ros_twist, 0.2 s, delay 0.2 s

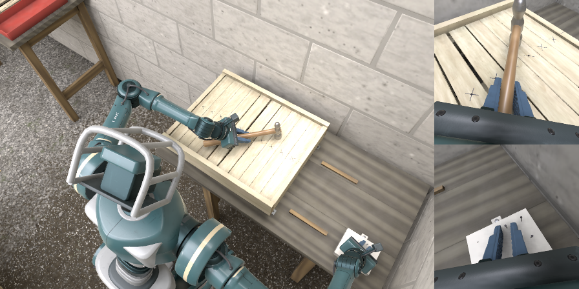R 443 -603 41, 70 -18 -69, -25 -97 0, 16. L 522 -34 147, 59 -48 -65, -72 -68 -15, 21. Base. Camera -81 -406 1287, 38 34 -86, 60 -80 -5

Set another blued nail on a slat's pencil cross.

right_twist: {linear: {x: 0.000, y: 0.000, z: 0.000}, angular: {x: 0.00, y: 0.00, z: 0.00}}
right_gripper: {position: 0.011}
left_twist: {linear: {x: 0.000, y: 0.000, z: 0.000}, angular: {x: 0.00, y: 0.00, z: 0.00}}
left_gripper: {position: 0.000}
cmd_vel: {linear: {x: 0.000, y: 0.000}, angular: {z: 0.00}}
